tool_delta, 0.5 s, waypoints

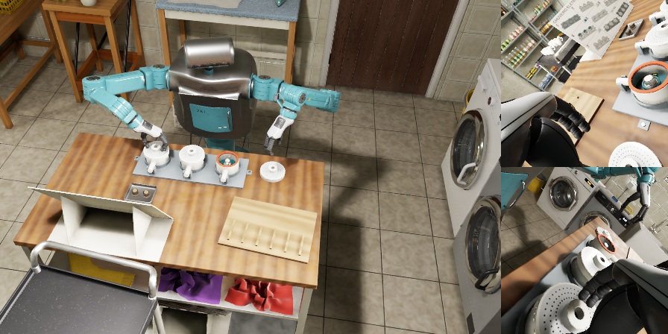R -363 1328 1401, 0 100 0, 99 0 -13, 48, tips 15 15 124, 21 78 125, 4 78 125. L 120 1266 1341, 0 100 0, 57 0 82, 52, tips 15 -13 124, 21 -80 125, 4 -81 125. Base. Camera 1418, 2 72 70, 100 -2 0

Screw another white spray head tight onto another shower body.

R500501502500500414501t500500500i500500500 L500500500500500500501t500500500i500500500m500500500 B500500500
